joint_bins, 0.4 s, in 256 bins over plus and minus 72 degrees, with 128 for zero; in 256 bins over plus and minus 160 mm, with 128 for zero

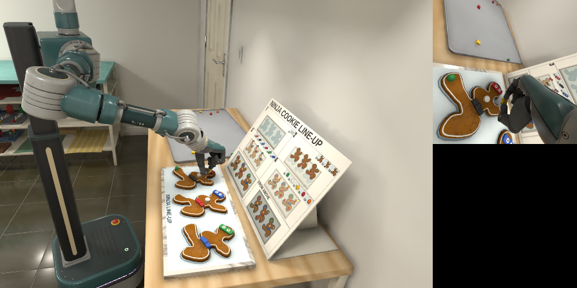R joints 82 114 -102 103 113 -38 -58, 338 -537 48, 9 -17 -98, 88 47 0, 2, tips 17 33 106, 19 58 108, 7 44 67, -10 42 60, -21 40 54. Torso joints 687. Base. Camera -67 -1187 554, 48 74 -46, 85 -52 5

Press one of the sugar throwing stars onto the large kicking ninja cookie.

130 126 120 123 133 134 120 0 128 128 128 128 128 128 128 128 128 128 128 128 128 128 128 128 128 128 128
